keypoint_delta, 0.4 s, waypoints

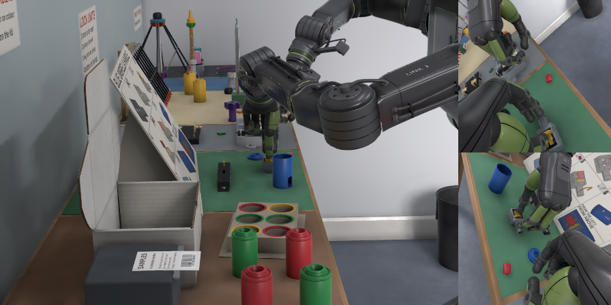R 121 418 1677, -1 100 -1, -71 -1 -71, 0, tips 18 37 107, 18 58 108, 7 43 74, -10 40 66, -21 39 59. L 74 442 1551, 0 100 1, -7 1 -100, 22, tips 15 -28 124, 24 -65 126, 6 -66 125, -10 -40 66, -21 -39 59. Base. Camera 486, -1 28 96, 100 2 0

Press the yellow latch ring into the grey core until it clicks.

R500500500t500500500i500499500m500500499r500500500l499500499 L500514499500500496500499505t500500500i500500500m500500500r500500500l500500500 B500500500
